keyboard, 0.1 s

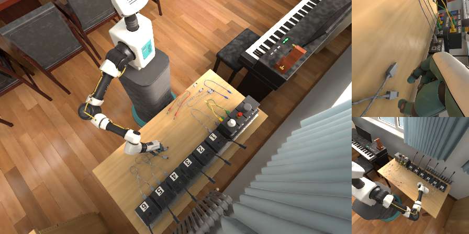R -112 1129 170, 40 82 -42, 72 0 69, 19, tips 15 23 124, 15 71 126, 6 43 74, -10 40 66, -22 40 59. Base. Camera 1199, 0 94 35, 100 0 0

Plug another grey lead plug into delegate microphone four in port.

> x1
